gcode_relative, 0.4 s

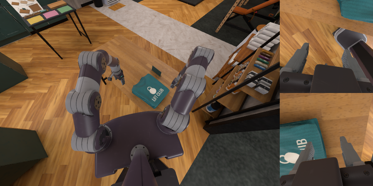R 377 -442 184, 1 0 -100, -79 -61 0, 62. L 514 60 278, -1 0 -100, -79 -61 1, 78. Base. Camera 6 -16 981, 44 -9 -89, -21 -98 0

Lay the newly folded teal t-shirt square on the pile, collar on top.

T1 G91 G1 X-49.4 Y-4.2 Z39.7 A0.0 B-0.3 C-0.1 S76.0
